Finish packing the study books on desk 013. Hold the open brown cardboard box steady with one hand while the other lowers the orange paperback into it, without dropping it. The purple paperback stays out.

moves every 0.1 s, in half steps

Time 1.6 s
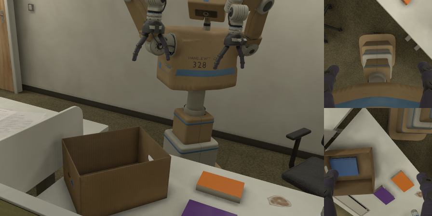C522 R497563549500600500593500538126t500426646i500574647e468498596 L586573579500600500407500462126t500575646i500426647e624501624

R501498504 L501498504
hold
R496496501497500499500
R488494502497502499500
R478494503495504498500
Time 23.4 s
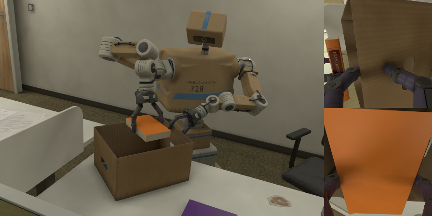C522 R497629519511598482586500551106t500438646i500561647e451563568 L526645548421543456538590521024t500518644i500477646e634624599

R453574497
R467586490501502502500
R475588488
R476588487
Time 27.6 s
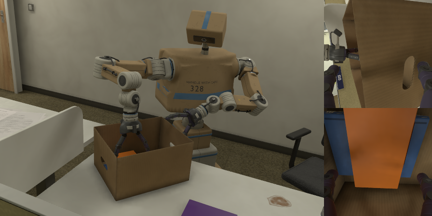C522 R484656510510598482587500548126t500425646i500574647e447581565 L527643548421542456537591521126t500575646i500426647e635624599

R498472469 L538456525
R495474468 L561452536t500499500
R489480468 L573452540t500499500e566482503
R480490467499500503500 L571454541e565476503
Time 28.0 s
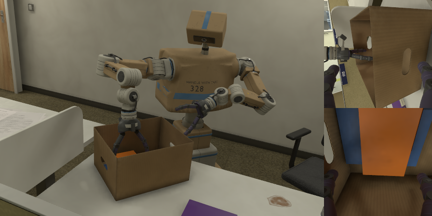C522 R483652503510598482587500549126t500425646i500574647e451578561 L537635554421542455536591520126t500575646i500426647e646621599

R469500460496500506500 L557462536
R460504452493500511500 L543472526
R457506447492500513500 L522484514
R456506445490500514500t500495498
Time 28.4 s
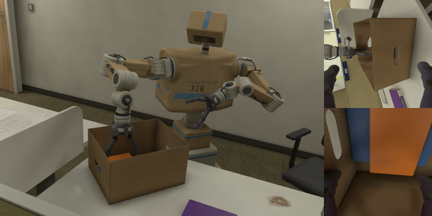C522 R475653492504598479587507548126t500430648i500574647e456577557 L548628560421542456536591520126t500574646i500426647e654618600

R456506445490500514500t500494497
R457506447492500513500t500493497
R457504447492500513500
R457504449490500514500t500493497
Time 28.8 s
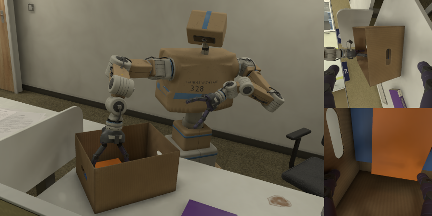C522 R465655479495596474586517548126t500428647i500574647e464578551 L548628560421542456537591521126t500574646i500426647e654618600

R464504455492500513500t500493497
R471502465495500510500t500493497
R485498480496500506500
hold
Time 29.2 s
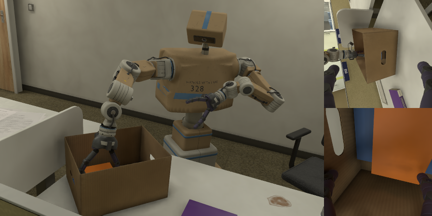C522 R459656471489595470585525547126t500425646i500574647e473581546 L548628560421542456537591521126t500574646i500426647e654618600

Rt500495498
hold
R502494506
R510486516
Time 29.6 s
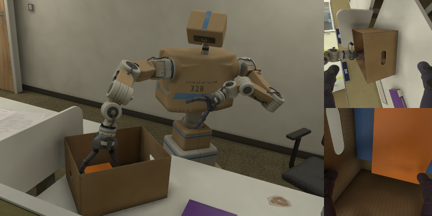C522 R459656471488595470585525547126t500425646i500574647e473581546 L548628560421542456537591521126t500574646i500426647e654618600

R517472526
R517446526t500501500
R513422521t500504502
R513408519500500500500t500505502
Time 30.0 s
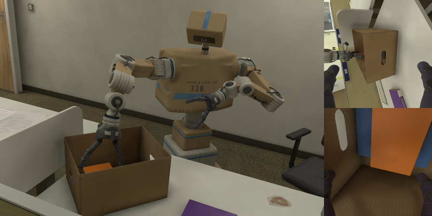C522 R461646475488594469585526547126t500422644i500574647e468574550 L548628560421542456537591520126t500574646i500426647e655618600

R515402520497500499500
R517402526495500498500
R522406533490500495500e472460537
R529412541484500491500e454466550
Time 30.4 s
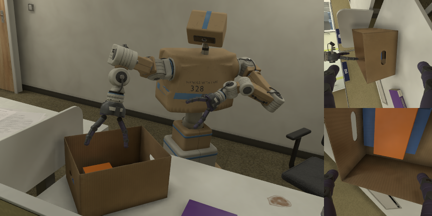C522 R465625479490593464585526546126t500425646i500574647e463564556 L548628560421542456537591521126t500574646i500426647e654618600

R530424545482500489500e449478554
R526444538484500491500e462486543
R520458527489500491500e478488529
R511478513
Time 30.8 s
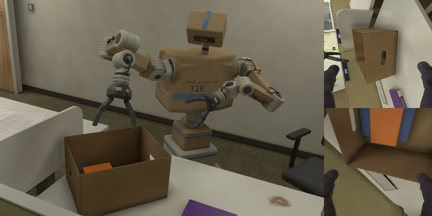C522 R470611486497588453587526542126t500425646i500574647e454561566 L548628560421542456537591520126t500574646i500426647e655618600

R504492505
hold
hold
hold
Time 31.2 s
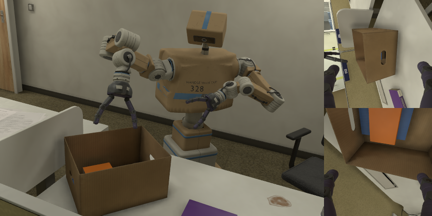C522 R471611487497588453587525542126t500425646i500574647e454560567 L548628560421542456537591521126t500574646i500426647e654618600

hold
hold
hold
hold
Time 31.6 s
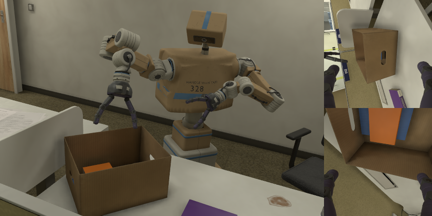C522 R471611487497588453587525542126t500425646i500574647e454560567 L548628560421542456537591521126t500574646i500426647e654618600

hold
hold
hold
hold
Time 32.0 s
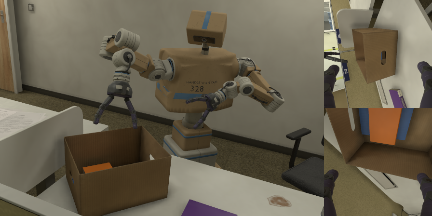C522 R471611487497588453587525542126t500425646i500574647e454560567 L548628560421542456537591521126t500574646i500426647e654618600

done
